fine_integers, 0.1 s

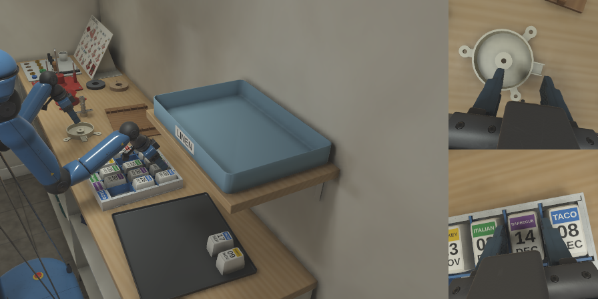R 624 -117 79, 57 0 -82, -1 -100 0, 52. L 398 349 111, 39 0 -92, 0 -100 0, 55. Base. Camera 21 -1544 1141, 45 71 -54, 86 -51 6
62442,-11732,7886,-29980,100,-9313,5237,39757,34946,11147,30777,2,6236,5493,0,0,0

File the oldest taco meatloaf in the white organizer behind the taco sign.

62601,-13724,10255,-29985,100,-9301,5837,39754,34957,11147,30777,3,6238,5493,4,-3,0
